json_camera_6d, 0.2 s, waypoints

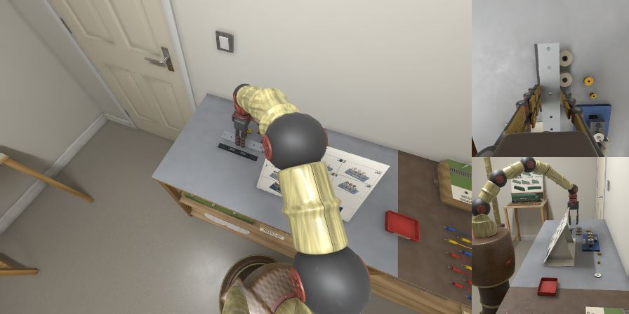R 32 -87 958, 0 49 87, 40 -80 45, 43. Base. Camera 885, 0 -49 -87
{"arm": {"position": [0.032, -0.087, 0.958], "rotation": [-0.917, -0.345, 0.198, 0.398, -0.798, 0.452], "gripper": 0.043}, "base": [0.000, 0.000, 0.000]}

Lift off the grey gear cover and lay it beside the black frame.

{"arm": {"position": [0.001, -0.042, 0.958], "rotation": [-0.917, -0.345, 0.200, 0.399, -0.797, 0.454], "gripper": 0.034}, "base": [0.000, 0.000, 0.000]}
